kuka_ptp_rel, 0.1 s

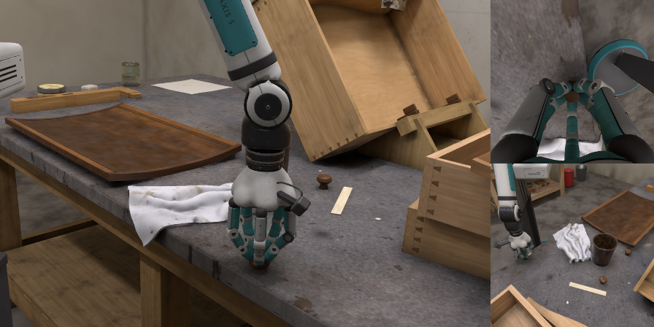R joints 90 53 101 0 26 -160, 55 -522 32, 0 0 -100, 35 94 0, 15, tips 0 -15 147, 15 -5 147, 9 13 147, -9 12 147, -15 -5 146. Torso joints 839. Camera -744 -503 449, 95 1 -32, 3 -100 4

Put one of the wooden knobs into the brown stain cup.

PTP_REL {A1 -0.52, A2 -1.25, A3 0.53, A4 -0.01, A5 0.71, A6 0.53}
GRIP(0.3)
